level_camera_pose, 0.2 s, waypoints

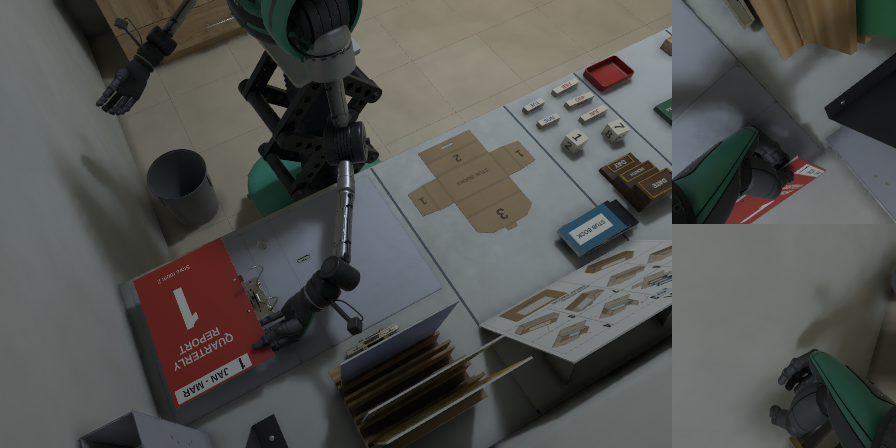R -643 910 867, -25 -25 -94, -65 76 -3, 30, tips 15 24 124, 21 70 125, 4 70 125, -12 70 121, -27 72 109. L -202 954 235, -86 -11 -50, 7 -99 10, 0, tips 15 -41 124, 20 -53 125, 5 -52 125, -11 -51 120, -26 -49 108. Base. Camera 1824, -4 88 47, 100 5 0
R339728467475475406435576497030t500500500i500500500m500500500r500500500l500500500 L450738309414489450507401510000t500500500i500500500m500500500r500500500l500500500 B500500500

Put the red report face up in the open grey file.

R339727467475475406435576497031t500499500 L450740309414490450507401509000t505456470i499530482m500510496r500505497l501501500
